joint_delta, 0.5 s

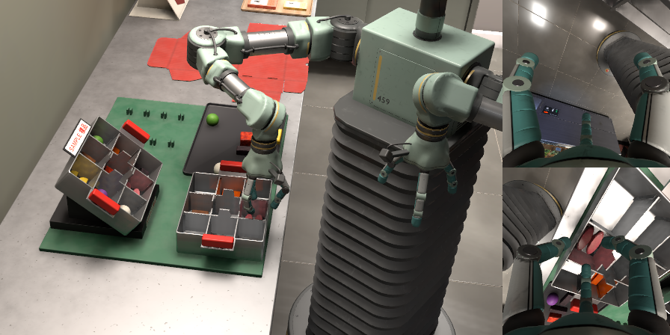R joints 92 39 -99 118 -125 93 -74, 447 -146 94, 8 6 -99, 58 -81 0, 53, tips 0 -35 147, 30 17 147, -30 17 147. L joints 116 48 -90 112 -111 126 -69, 419 235 310, 0 0 -100, 0 -100 0, 142, tips 0 82 147, 71 -41 147, -71 -41 147. Torso joints 402. Base. Camera 1588 746 1259, -63 -51 -59, -65 76 4

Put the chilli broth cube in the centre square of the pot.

R547509498495552549454499t500501500i500500500m500500500 B500500500
